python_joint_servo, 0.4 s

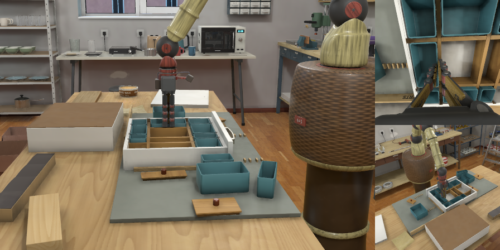R joints 27 38 36 74 -1 32 -8, 588 -282 85, -1 -1 -100, 31 95 -1, 2. Torso joints 364. Base. Camera 1141 1201 509, -38 -89 -27, -92 39 0
arm.servo_j([0.465, 0.668, 0.622, 1.289, -0.016, 0.560, -0.131])
arm.gripper.move(0.002)
torso.move(0.364)
base.move(0.000, 0.000, 0.000)

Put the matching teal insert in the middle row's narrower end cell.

arm.servo_j([0.464, 0.666, 0.623, 1.291, -0.014, 0.560, -0.132])
arm.gripper.move(0.017)
